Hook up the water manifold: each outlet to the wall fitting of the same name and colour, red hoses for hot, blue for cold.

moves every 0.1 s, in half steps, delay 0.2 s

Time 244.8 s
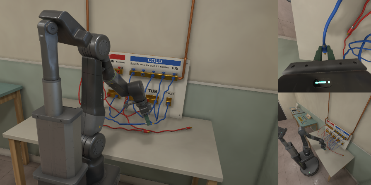C520 R525644519536593508479500598017e459533462

R477386574500450502500
R479396583500452500500
R480406593500454500500
R480418603500456500500
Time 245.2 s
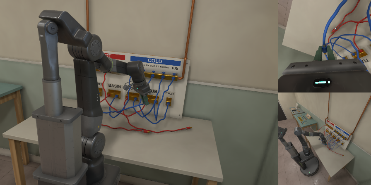C520 R520619534530593520444500583017e453533451

R481428611500460500500
R483442619500464502500
R486454625502466502500
R486462627502468500500
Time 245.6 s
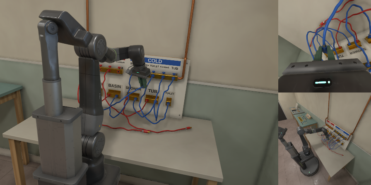C520 R516602557522593528421501561017e456533459

R486470627502468500500
R486494623502468500500
R487518615502470500500
R490532593500474500500
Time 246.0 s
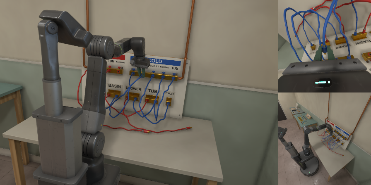C520 R513595585514593533408500540017e462537480

R494536568500480500500
R499526552502490500500
R503514544502496500500
R506506534
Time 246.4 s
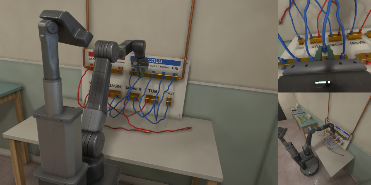C520 R511602604509594534403501523017e466544498

R505500522
R503496512
R500498506
hold
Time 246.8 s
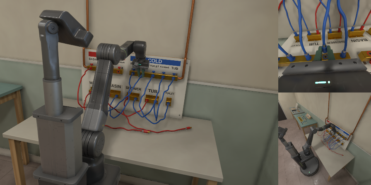C520 R512603611508593535403500522017e468548506

R500498500
R500498498
hold
hold
hold
